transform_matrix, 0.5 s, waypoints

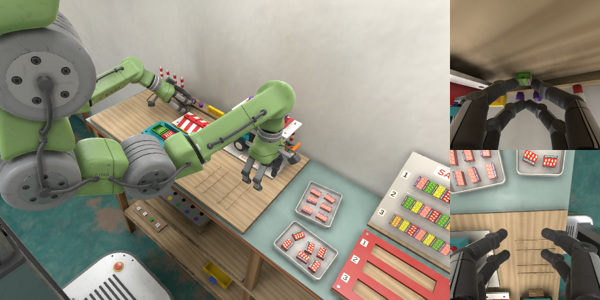R 463 -321 124, 0 0 -100, -100 -1 0, 50, tips 19 -33 147, 18 33 147, -18 33 147, -18 -33 147. L 637 158 44, 63 -40 -67, 53 85 0, 16, tips 18 16 146, 18 -17 146, -18 -4 147, -18 7 147. Base. Camera -24 -585 732, 56 46 -69, 66 -75 4
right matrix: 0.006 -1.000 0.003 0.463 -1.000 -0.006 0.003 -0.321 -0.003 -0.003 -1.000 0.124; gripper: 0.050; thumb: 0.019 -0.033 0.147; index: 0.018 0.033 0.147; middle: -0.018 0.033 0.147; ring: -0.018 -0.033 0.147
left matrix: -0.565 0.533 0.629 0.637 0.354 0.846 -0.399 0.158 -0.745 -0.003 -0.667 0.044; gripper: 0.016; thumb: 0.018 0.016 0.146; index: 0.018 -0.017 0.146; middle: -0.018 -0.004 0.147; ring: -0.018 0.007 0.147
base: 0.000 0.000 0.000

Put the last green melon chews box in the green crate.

right index: 0.018 0.033 0.146
left matrix: -0.566 0.533 0.629 0.617 0.354 0.846 -0.399 0.168 -0.745 -0.003 -0.667 0.045; gripper: 0.001; thumb: 0.018 0.010 0.144; index: 0.018 -0.009 0.143; middle: -0.018 0.003 0.143; ring: -0.018 -0.001 0.143
